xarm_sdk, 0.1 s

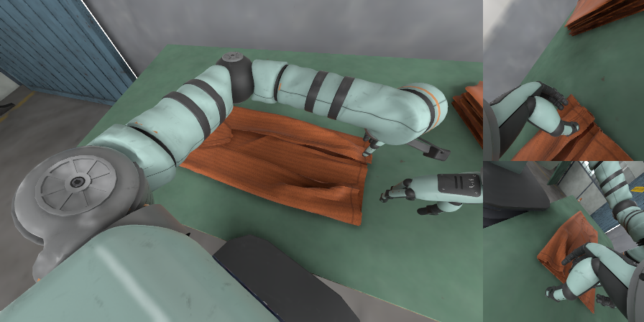R 405 -98 83, 0 0 -100, -22 97 0, 32, tips 13 8 104, 13 70 105, 5 37 62. L 532 -3 51, -8 -1 -100, -99 -12 8, 36, tips 13 -15 105, 17 -64 105, 3 -63 105. Base. Head 38 50. Camera 165 46 469, 32 40 -86, 60 -79 -14
right.set_servo_cartesian([404.5, -98.2, 82.8, 179.9, -0.1, -167.0])
right.set_gripper_position(343)
right.move_thumb(12.9, 8.4, 104.4)
right.move_index(12.9, 70.4, 105.0)
right.move_middle(5.3, 36.6, 62.3)
left.set_servo_cartesian([531.6, -3.3, 50.6, 175.2, 0.2, -83.1])
left.set_gripper_position(376)
left.move_thumb(12.8, -15.2, 104.8)
left.move_index(17.3, -63.6, 105.3)
left.move_middle(3.5, -63.4, 105.2)
base.move(0.0, 0.0, 0.0)
head.move(38.0, 50.0)

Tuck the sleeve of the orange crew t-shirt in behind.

right.set_servo_cartesian([404.6, -97.9, 82.8, 179.9, -0.1, -167.0])
right.set_gripper_position(346)
right.move_thumb(13.0, 8.2, 104.4)
right.move_index(13.0, 70.6, 105.0)
right.move_middle(5.3, 36.6, 61.8)
left.set_servo_cartesian([531.5, -3.4, 41.0, 175.2, 0.2, -82.3])
left.set_gripper_position(375)
left.move_thumb(12.7, -15.7, 104.5)
left.move_index(17.4, -63.9, 105.3)
left.move_middle(3.4, -63.1, 105.2)
base.move(0.2, 0.0, 0.0)
